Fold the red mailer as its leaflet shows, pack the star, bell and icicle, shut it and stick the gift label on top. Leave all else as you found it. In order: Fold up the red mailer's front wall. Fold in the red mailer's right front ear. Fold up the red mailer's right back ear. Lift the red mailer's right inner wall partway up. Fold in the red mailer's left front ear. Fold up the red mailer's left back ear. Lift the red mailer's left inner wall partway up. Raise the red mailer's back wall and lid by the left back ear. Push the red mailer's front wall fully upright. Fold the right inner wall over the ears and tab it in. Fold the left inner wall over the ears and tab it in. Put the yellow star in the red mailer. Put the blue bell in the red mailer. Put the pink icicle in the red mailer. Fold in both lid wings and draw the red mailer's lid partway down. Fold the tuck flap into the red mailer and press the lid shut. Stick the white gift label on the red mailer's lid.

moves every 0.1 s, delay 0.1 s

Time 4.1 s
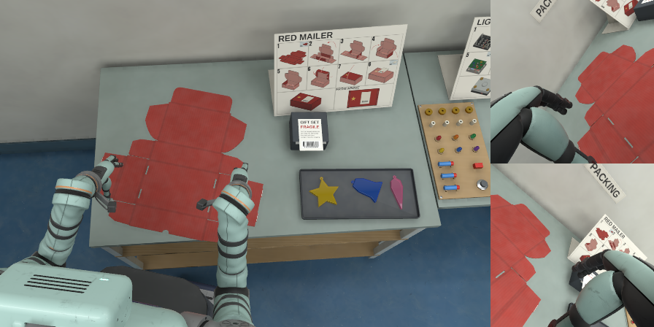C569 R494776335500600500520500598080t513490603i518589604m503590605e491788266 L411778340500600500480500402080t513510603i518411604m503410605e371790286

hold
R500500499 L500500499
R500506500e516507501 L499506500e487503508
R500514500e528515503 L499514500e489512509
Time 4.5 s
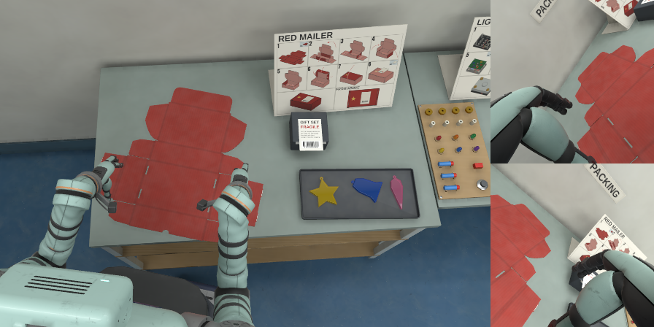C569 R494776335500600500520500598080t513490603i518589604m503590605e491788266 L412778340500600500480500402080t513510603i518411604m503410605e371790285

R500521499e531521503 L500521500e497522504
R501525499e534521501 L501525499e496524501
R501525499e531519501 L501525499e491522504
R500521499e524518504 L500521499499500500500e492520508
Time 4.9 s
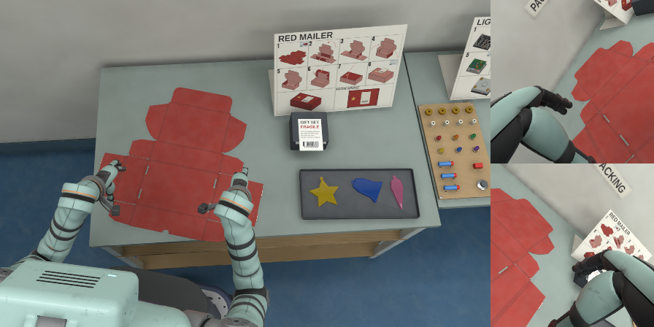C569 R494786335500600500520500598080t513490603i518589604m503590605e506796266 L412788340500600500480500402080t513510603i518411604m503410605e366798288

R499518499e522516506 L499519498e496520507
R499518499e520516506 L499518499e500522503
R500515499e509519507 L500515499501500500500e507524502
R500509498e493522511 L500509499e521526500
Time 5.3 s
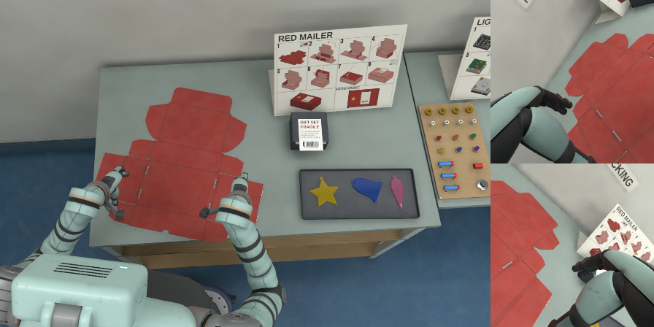C569 R494796335500600500520500598080t513490603i518589604m503590605e516804268 L411798340500600499480499402080t513510603i518411604m503410605e364807290

Re491513508 Le517515499
R500498499
hold
hold
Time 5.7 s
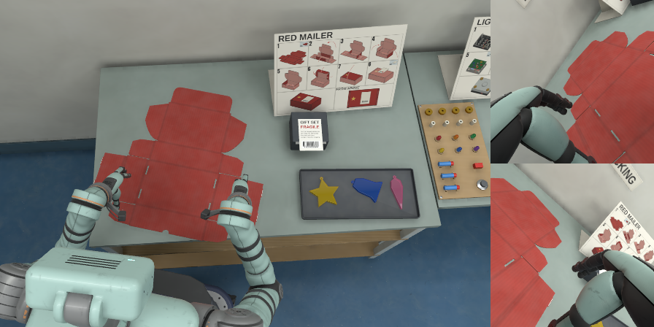C569 R495798335500600500520500598080t513490603i518589604m503590605e513810271 L412800341500600500480500402080t513510603i518411604m503410605e370814290

hold
hold
R495501500
R483504500502498499500
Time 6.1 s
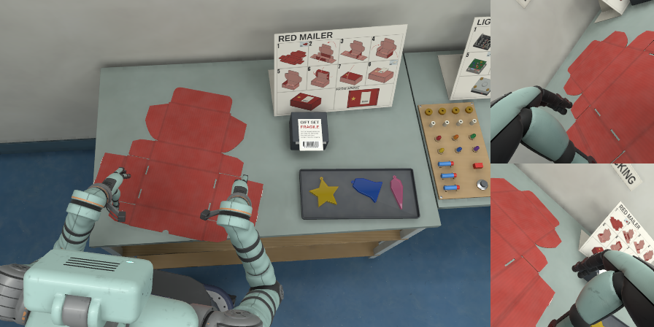C569 R494798335500600500520500598080t513490603i518589604m503590605e513810270 L412801340500600500480500402080t513510603i518411604m503410605e370814290

R470508500504497499500e510497500
R459514497505495499500e513496500
R452521493506493499500e514496499
R449526488507490500500e515496498
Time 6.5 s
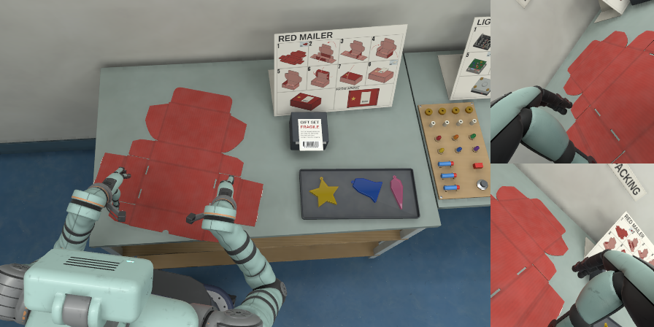C569 R480804335502600506514494599080t513490603i518589604m503590605e518809270 L411801340500600500480500402080t513510603i518411604m503410605e370814290

R452528483507489501500e515496497
R460527480506489501500e514496497
R471522480504490501500e512496497
R482514485502493502500
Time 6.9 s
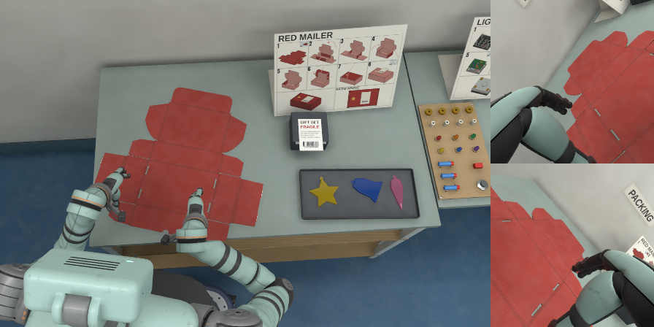C569 R462814329501599515500485599080t513490603i518589604m503590605e522808269 L411801340500600500480500402080t513510603i518411604m503410605e370814290

R492506493501496501500
hold
hold
R500498499500500501500
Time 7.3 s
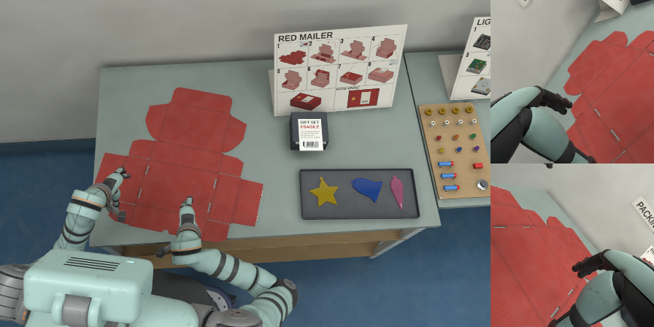C569 R458819325500598517494483598080t513490603i518589604m503590605e524807268 L411801340500600500480500402080t513510603i518411604m503410605e370814290

hold
Rm500497500
Ri498500500m500480498
Ri496500500m500457483
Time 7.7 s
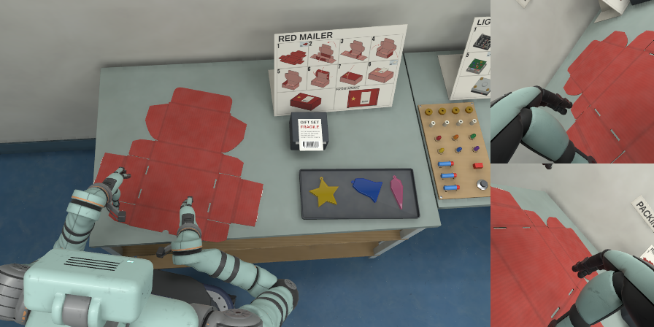C569 R458818325499598517494483598080t513490603i518589604m503588605e524807268 L411801340500600500480500402080t513510603i518411604m503410605e370814290

Ri496500500m501453463
Ri497500500m502469463
Rm502488476
hold
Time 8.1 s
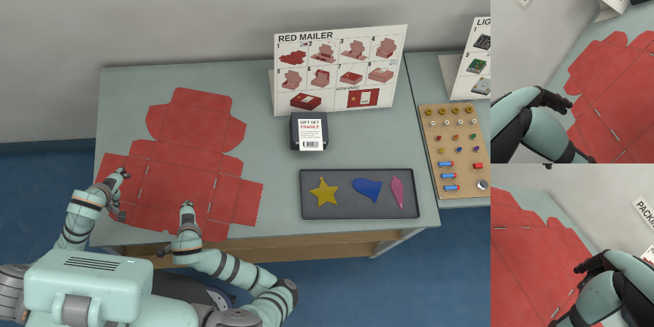C569 R458818325499598517494483598062t513490603i514589604m505539574e524807268 L411801340500600500480499402080t513510603i518411604m503410605e370814290

Rm500499495
R498499500t500501500i500499500 L501499500500501500500
R486504508t500507501i500494501 L511503514501509500500
R470509517t500510499i499489496m500500499e475501520 L522509532502519501500
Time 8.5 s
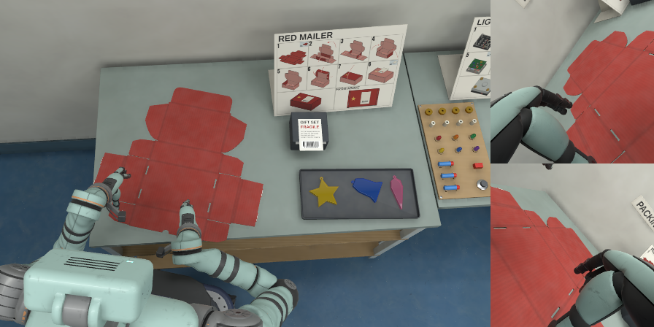C569 R457819325499598517494483598060t513490603i513588604m505537563e524807269 L412801340500600499480499402080t513510603i518411604m503410605e369813290

R463513508t500513494i500485489e471504515 L526513544504527502500
R464516490t500513488i500487487e473509500 L530514546505533502500
R475522481500501501500t500511490i500494494e485508492 L530514537506538502500
R488527481t500511498i501491499m500500498e499504491 L527514526506542501500
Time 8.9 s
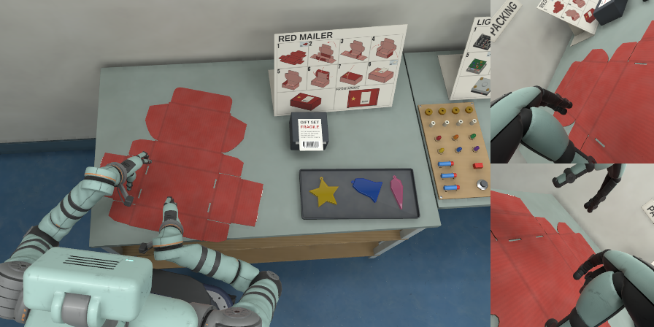C569 R443825328499599517494483598037t513505599i513571595m505537563e512809273 L423807358496600504445501417080t513510603i518411604m503410605e358803306

R496520487t500500497i500499498m501500500 L523514516506543501500
Rt500503499i500497499m501500500 L520515509507543502500e504491513
Rt500512496i501489496m500500498 L518519506507543502500e510494511
Rt500499498i500502499m499500500 L517525504506542502500e514495511
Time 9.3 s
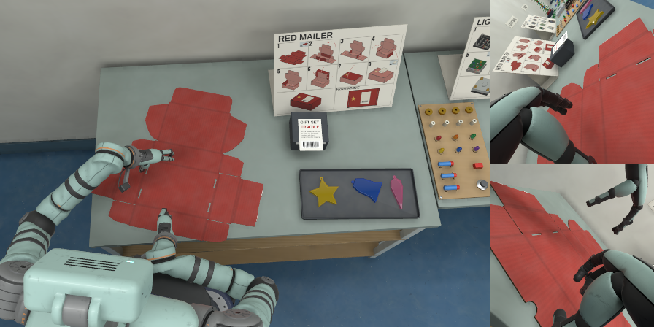C569 R440833322499598517495483598027t513512593i513566593m506537562e511811270 L434815367499599516403503475080t513510603i518411604m503410605e359797315

Rt500496498 L513533502504532502500e516500505
L508538501503519501500
Rm500500501 L504528499502509501500
L501510498501503500500
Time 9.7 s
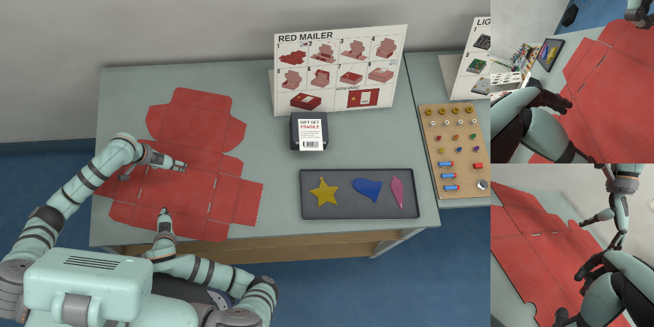C569 R440833323499599517495483598028t513511591i513567592m505537562e511811270 L439829368504598520401501514080t513510603i518411604m503410605e363798316

hold
hold
hold
hold
L500497499
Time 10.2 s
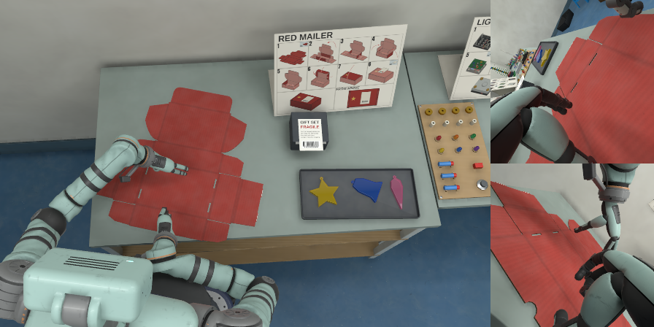C569 R440833323499599517495483598029t513510591i513568592m505537562e511811270 L439832368505598520401501517080t513510603i518411604m503410605e364798315

R501498499 L500496499
hold
R500498499
hold
hold
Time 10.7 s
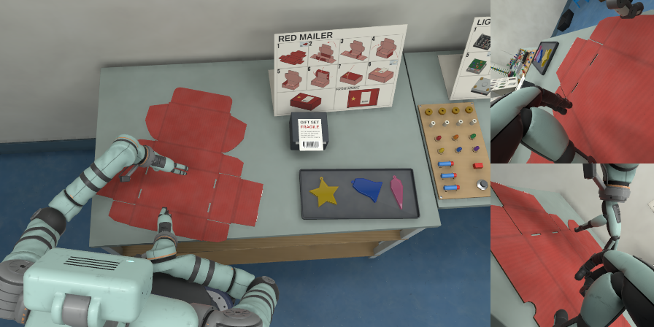C569 R440833323499599517495483598029t513510591i513568592m505537562e511811270 L439831368504598521401501517080t513510603i518411604m503410605e364798315

R502520500 L501512500
R503538501501499500500 L502526501500500501500
R503527501e508496505 L501526501
R502508500 L501521500
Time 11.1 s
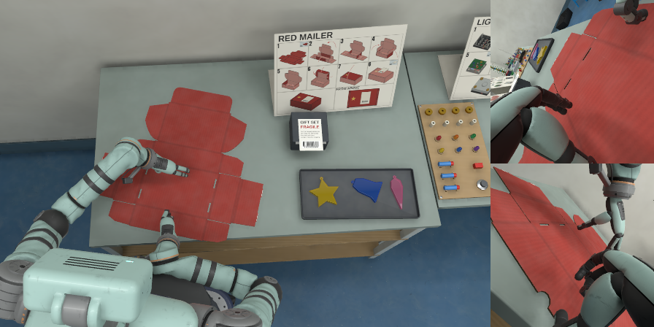C569 R441844323499598518494482598030t513510591i513568592m505537562e514810271 L440840369504598520401500517080t513510603i518411604m503410605e366800314

L500515499
L499510498
L500504498
hold
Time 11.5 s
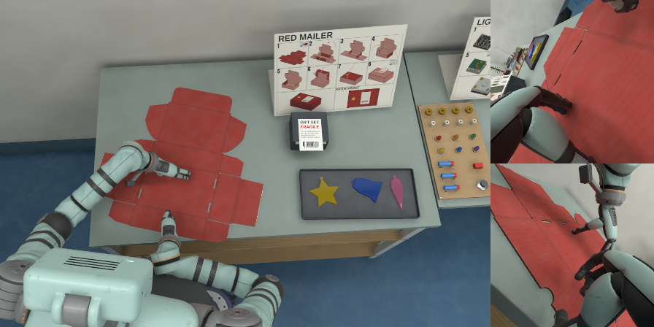C569 R441844323498598518494482598030t513510591i513568592m505537562e515809271 L440844369504598521401501517080t512510603i517411604m503410605e367801312

R500499500
hold
R500500500 L500502499t501500500
R500505500500500499500 L500504499m501500501
R500510501 L500506499
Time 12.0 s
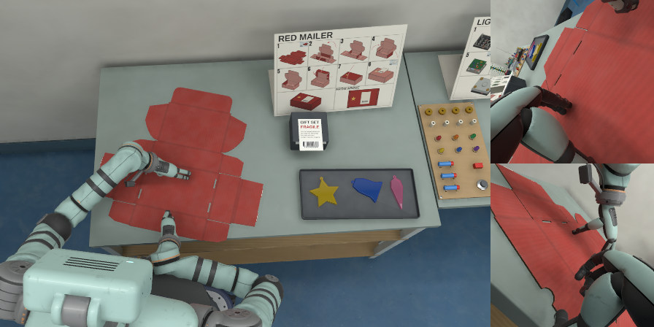C569 R440844323498598518494482598030t513510591i513568592m505537562e514809271 L440844369505598521401501517080t512511603i517411604m503410605e367801312

R501507503 Li501500500m502500501
R502502506
R503501508
R502501507 Lt502499501
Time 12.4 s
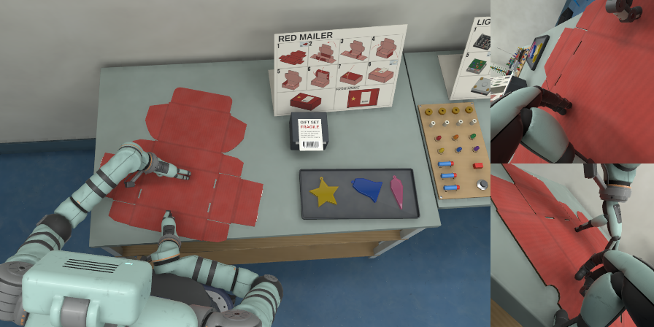C569 R441847324499598518494482598030t513510591i513568592m505537562e514809272 L440844369505598521401502517080t512511603i517411604m502411605e367801312

R502501505 Lt503499501m503499501
R502501505500501500500 Li502500500
R502499504 Lt503498501
R501497503 L500506500
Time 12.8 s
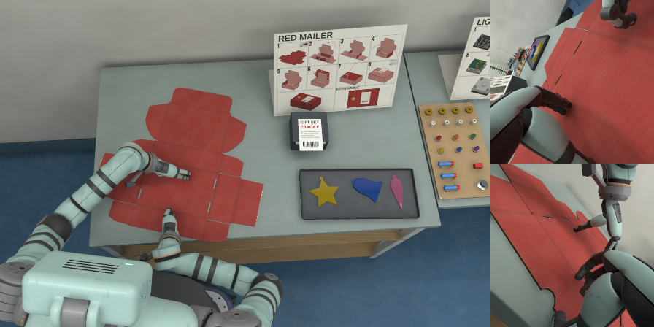C569 R441846326499599517494483598032t514508591i513568592m505537562e514809273 L440844369505598521401502517080t512511603i517411604m503411605e367801312

R501495503t498503499 Lt503498501
R501495503t498504498 Li501501500m503499501
R501495503
R501494503t497505498e502498505 Lt503498501
